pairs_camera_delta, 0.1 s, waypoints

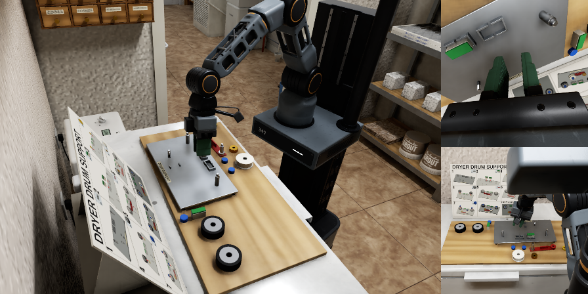R -52 6 943, -3 93 36, 31 35 -88, 22. Camera 657, 6 -81 -58

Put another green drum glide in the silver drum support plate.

position x=+0 y=+15 z=-24 rotation rx=+9.0 ry=-35.3 rz=-5.3
